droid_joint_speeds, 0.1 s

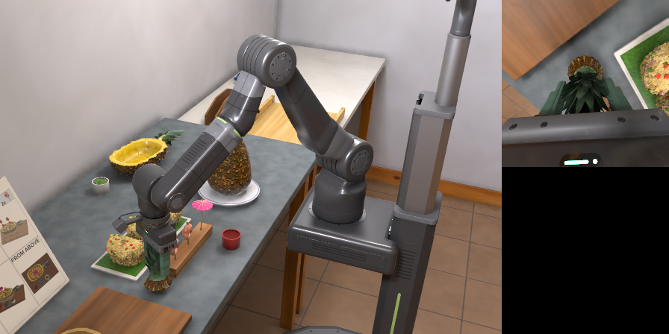R joints -59 50 77 0 53 -1, 399 442 926, 0 0 -100, 86 -50 0, 56. Torso joints 513. Base. Camera -180 1444 1807, 29 -83 -47, -93 -35 4

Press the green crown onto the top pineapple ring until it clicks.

[0.08, -0.17, -0.10, 0.00, 0.27, -0.08, 0.50, 0.001, 0.000, 0.000, 0.00]
